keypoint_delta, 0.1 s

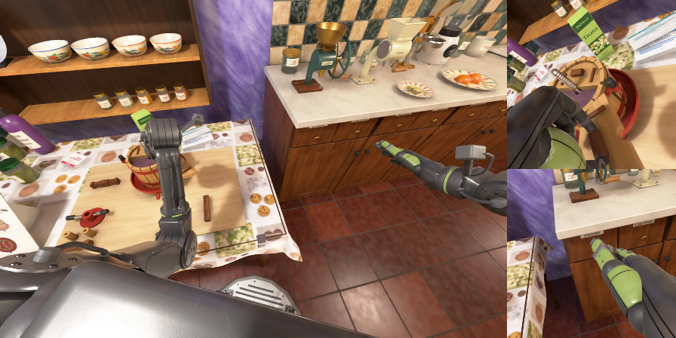R 331 389 299, -63 74 22, 32 -1 95, 28, tips 55 104 74, 26 141 100, 5 154 102, -18 145 97, -40 123 85. L -268 457 396, 1 100 1, 75 0 -66, 19, tips 15 -23 124, 15 -68 125, 7 -45 63, -10 -43 56, -22 -42 51. Base. Camera 675, 0 78 63, 100 0 0

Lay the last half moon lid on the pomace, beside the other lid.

R502501500i500503496m500500500r500499501l500500500 L473473492491501509508501481t501480495i503520494m500500500r500500500l500500500 B500500500
